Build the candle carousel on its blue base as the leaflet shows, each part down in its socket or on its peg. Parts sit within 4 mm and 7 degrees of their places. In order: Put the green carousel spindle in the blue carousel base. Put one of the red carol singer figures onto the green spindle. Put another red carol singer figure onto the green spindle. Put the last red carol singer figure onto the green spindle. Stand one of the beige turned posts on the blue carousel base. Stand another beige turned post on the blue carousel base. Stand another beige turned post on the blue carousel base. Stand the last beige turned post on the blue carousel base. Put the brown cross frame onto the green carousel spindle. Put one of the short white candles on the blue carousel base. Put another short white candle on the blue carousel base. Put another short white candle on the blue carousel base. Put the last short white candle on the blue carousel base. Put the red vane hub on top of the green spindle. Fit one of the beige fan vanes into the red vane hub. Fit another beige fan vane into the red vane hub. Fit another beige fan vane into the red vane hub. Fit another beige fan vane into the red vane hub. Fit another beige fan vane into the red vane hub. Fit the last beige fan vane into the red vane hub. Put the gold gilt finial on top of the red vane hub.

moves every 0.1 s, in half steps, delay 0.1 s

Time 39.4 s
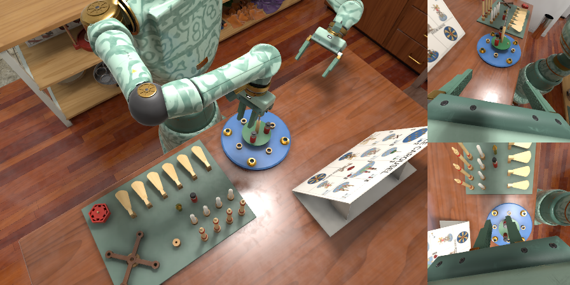C561 R512687364485597480420500560031e454626339 L580707439444564447431500572110e572661527

R414534421499442502500e381504465
R415542424499442502500e383512475
R420548427499442502500
R426556433500444500500
R430568438500446500500
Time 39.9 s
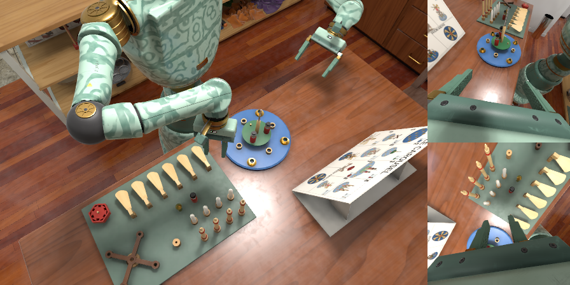C561 R492697345496597475401500515041e428628333 L580707439444564447431500572110e572661527

R434580442497450501500
R445592451497466501500
R455600462500482500500
R470596475500492500500
R480584486
